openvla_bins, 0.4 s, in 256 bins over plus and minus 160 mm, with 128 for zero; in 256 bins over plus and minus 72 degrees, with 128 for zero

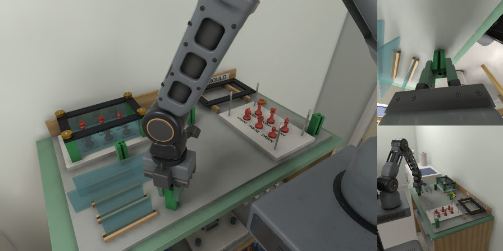R -38 140 531, 0 81 59, 95 19 -26, 25. Base. Camera 495, -1 -81 -58

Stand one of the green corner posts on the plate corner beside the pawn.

130 112 118 128 127 127 4 128 128 128
